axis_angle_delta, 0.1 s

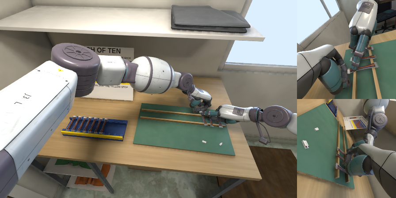R 660 -370 20, 47 2 -88, 39 89 23, 0, tips 44 96 117, 41 138 149, 8 49 80. L 714 -288 7, -11 -10 -99, -29 95 -6, 0, tips 24 -48 133, 28 -65 135, 9 -54 86. Base. Head 0 46. Camera 198 2 631, 70 0 -71, 0 -100 0

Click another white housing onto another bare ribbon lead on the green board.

right position: 0.0 -0.1 -2.0; rotation: -0.66 0.75 -0.05 3.8; thumb: 0.0 0.1 0.1; index: -0.2 -3.6 0.7; middle: 0.0 0.0 0.0
left position: -0.2 -0.2 -0.4; rotation: 0.41 0.90 -0.14 0.3; thumb: 0.1 -0.4 -0.2; index: 0.1 0.4 -0.2; middle: 0.0 0.0 0.0
base: 0.0 0.0 0.0
